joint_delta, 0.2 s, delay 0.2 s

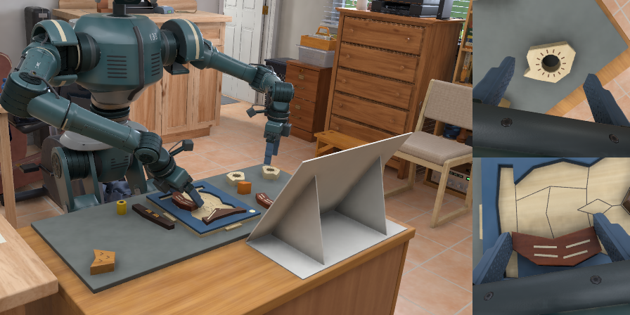R joints 83 35 -110 96 -66 38 -54, 439 -29 48, -6 61 -79, 99 10 0, 94. L joints 38 63 -42 110 -107 98 -111, 395 331 81, -6 -3 -100, -53 85 0, 82. Torso joints 419. Base. Camera 1456 -781 633, -69 63 -35, 65 76 7

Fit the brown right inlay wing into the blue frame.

R483493500484499495488490 L501498499497499501499500 B500500500
